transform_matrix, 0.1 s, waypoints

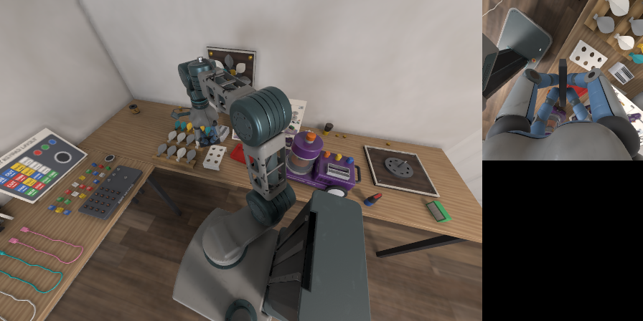R 275 -321 306, 0 0 -100, -13 -99 0, 20, tips 0 -19 157, 20 0 157, 0 20 156, -19 0 157. Base. Head -69 52. Camera -33 93 785, 22 -58 -79, -93 -36 0
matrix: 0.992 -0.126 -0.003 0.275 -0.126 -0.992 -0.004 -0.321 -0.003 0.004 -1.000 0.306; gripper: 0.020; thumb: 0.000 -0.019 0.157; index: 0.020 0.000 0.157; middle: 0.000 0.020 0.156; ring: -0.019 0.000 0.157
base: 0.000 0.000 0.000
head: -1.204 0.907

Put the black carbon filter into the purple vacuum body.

matrix: 0.990 -0.138 0.006 0.274 -0.138 -0.990 -0.001 -0.322 0.006 0.000 -1.000 0.305; gripper: 0.006; thumb: 0.000 -0.008 0.152; index: 0.002 -0.001 0.148; middle: 0.001 0.005 0.149; ring: -0.003 0.000 0.148
base: -0.022 -0.001 0.061
